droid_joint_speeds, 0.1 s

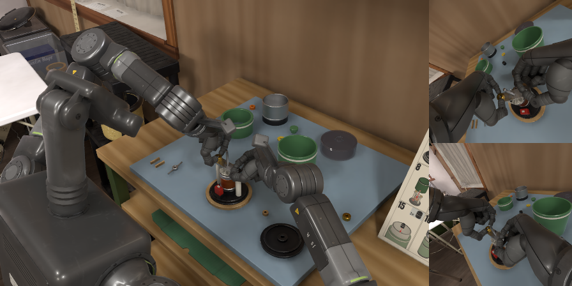R joints 85 52 -60 121 -80 47 -125, 433 -19 105, -37 73 -57, 89 46 1, 0, tips 20 40 105, 19 53 105, 7 43 71, -10 41 63, -22 40 57. L joints 136 21 -94 117 87 -97 110, 437 34 108, -1 0 -100, -96 -29 1, 5, tips 18 -33 106, 18 -61 108, 6 -43 69, -10 -40 61, -21 -40 56. Torso joints 149. Base. Camera -84 -587 745, 52 62 -59, 74 -67 -6

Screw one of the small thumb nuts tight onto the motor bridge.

[0.00, 0.00, 0.00, 0.00, 0.00, 0.00, 0.00, 1.00, 0.000, 0.000, 0.000, 0.000, 0.000, 0.000, 0.000, 0.000, 0.000, 0.000, 0.000, 0.000, 0.000, 0.000, 0.000, 0.00, 0.00, 0.00, 0.00, 0.00, 0.00, 0.00, 0.91, -0.004, 0.029, 0.006, -0.005, -0.036, 0.007, 0.000, -0.005, 0.011, 0.000, 0.000, 0.011, 0.001, 0.003, 0.012, 0.000, 0.000, 0.000, 0.00]
